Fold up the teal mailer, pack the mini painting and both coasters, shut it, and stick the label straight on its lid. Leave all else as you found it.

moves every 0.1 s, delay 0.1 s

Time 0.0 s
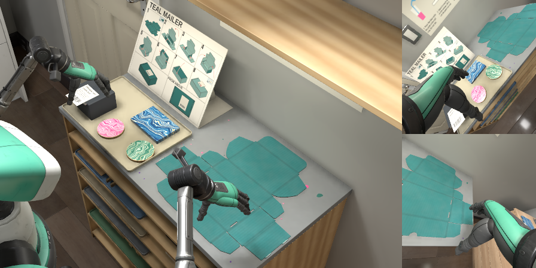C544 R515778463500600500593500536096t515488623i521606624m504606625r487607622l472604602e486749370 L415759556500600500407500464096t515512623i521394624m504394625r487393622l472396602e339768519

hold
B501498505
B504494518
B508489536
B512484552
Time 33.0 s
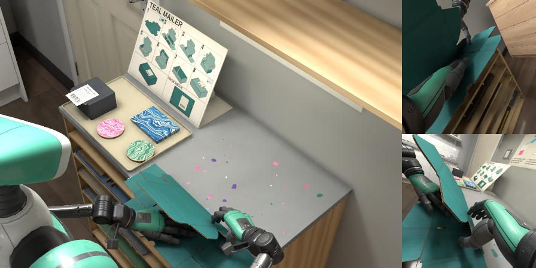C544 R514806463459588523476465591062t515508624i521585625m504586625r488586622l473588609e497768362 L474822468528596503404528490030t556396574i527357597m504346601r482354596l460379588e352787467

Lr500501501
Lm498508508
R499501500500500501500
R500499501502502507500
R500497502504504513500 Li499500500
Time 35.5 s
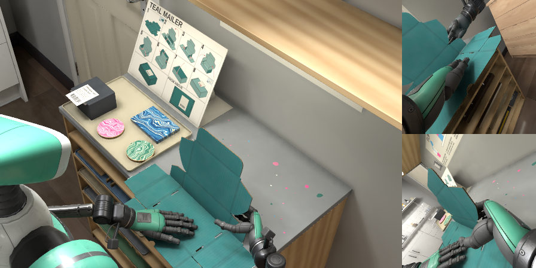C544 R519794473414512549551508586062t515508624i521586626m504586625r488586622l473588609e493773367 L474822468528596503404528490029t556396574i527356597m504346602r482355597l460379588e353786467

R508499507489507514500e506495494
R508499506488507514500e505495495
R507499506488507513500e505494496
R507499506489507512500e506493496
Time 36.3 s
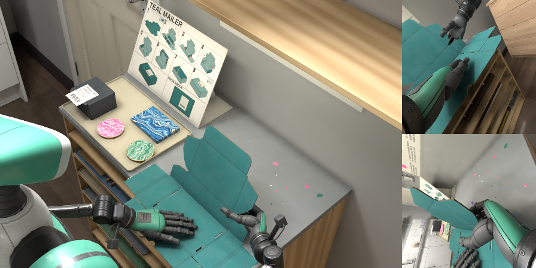C544 R523793477421501561555544571062t515508624i521586626m504586625r488586622l473588609e497769364 L474822468528596503404528490029t556396574i527356597m504346602r482355597l460379588e353787467

R510502491503499493500 L498493502
R519504482507499486500 L496481503499500503500m498509509l500501500
R525505476509499483500 L490471506499504501500
R524504476509499483500 L483467509500508498500m501498498l500498497
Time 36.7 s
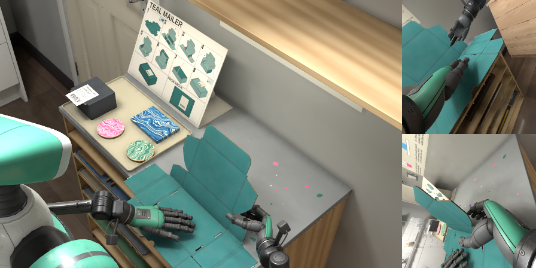C544 R528794472421507560559532574062t515508624i521586626m504586625r488586622l473588609e497769364 L473817468526596503404526490026t556396574i527356597m502354609r482355597l461380589e352786468

R523503476508499482500 L475465512500512497500m502493493
R522503476509499482500 L470465514499514496500m502492493
R522504476509499483500 L468465515499514495500m501495495
R521504477508498483500 L468465515499514495500
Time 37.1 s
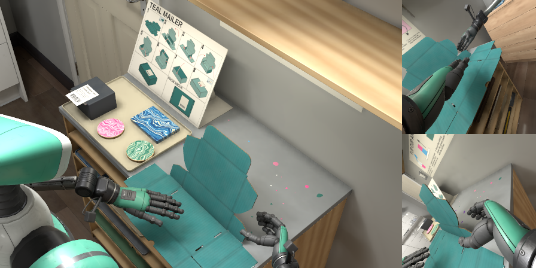C544 R538796462423519561563507577062t515508624i521586626m504586625r488586622l473588609e496769363 L462803473531595498405531507029t556396574i527356597m504347603r482355597l461380589e343777482

R515501480507497482500 L469465515499515495500
R508499483506497482500 L471467514499514496500
R501498485504496482500 L481479509499509497500
R497496486504495481500 L493491504
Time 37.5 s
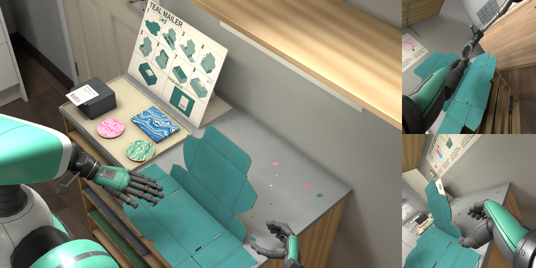C544 R544797455427532561559484579062t515508624i521586626m504586625r488586622l473588609e497768363 L450790478536593491410537525029t556396574i527356597m504347602r482355597l461380589e329751500

R495496486503495481500e499499483
R495495487503495482500
R493494490502494482500
R491493494501493483500
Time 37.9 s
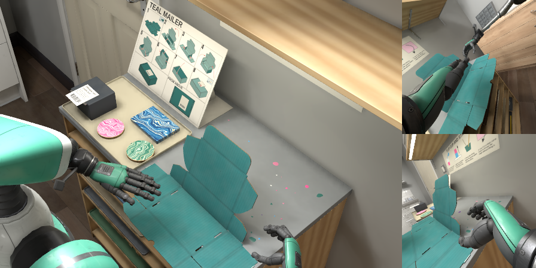C544 R542796449434548557547467582062t515508624i521586626m504586625r488586622l473588609e497768357 L450789479537593490411538525029t556396574i527356597m504346602r482355597l461380589e328745502

R489493497500492483500
R488493499499491483500
R487493500498490483500
R486493501498490483500
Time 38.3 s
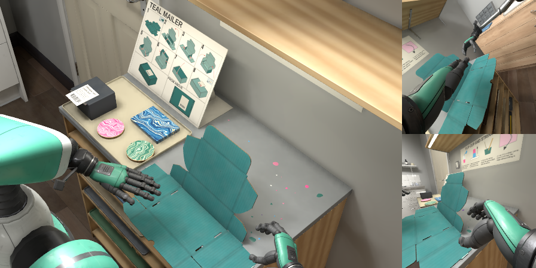C544 R538794448442564550527458586062t515508624i521586626m504586625r488586622l473588609e497767353 L450789479537593490411538525029t556396574i527356597m504346602r482355597l461380589e328745502

R487492501499491483500
R486492500499491483500
R486492500498491483500
R486493500498491483500
